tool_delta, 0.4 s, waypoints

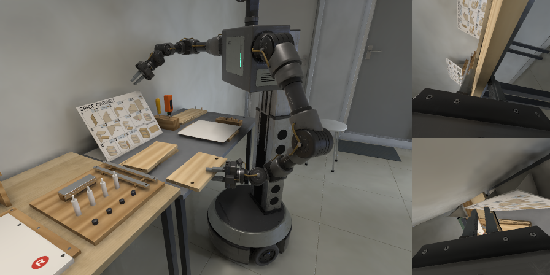R -434 212 1329, -62 57 -54, 43 82 38, 16. L -3 532 815, -99 0 15, 0 100 0, 30. Base. Camera 1279, -1 40 91, 100 3 0

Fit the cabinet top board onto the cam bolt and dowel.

R500500500 L500500502500501500470 B500500500
